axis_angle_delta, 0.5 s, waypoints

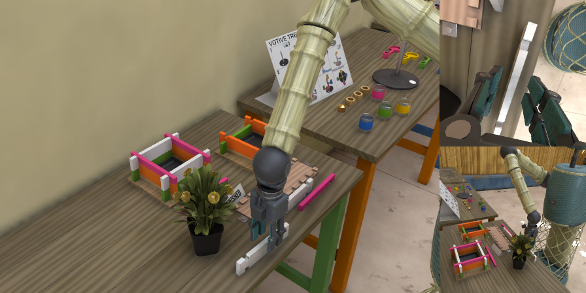R 551 118 60, -1 -1 -100, -97 23 0, 42. Base. Camera 224 890 911, 43 -70 -57, -85 -52 0

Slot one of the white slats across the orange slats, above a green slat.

position: 0.1 0.1 -1.8; rotation: 0.77 -0.63 0.13 0.6
base: 0.0 0.0 0.0
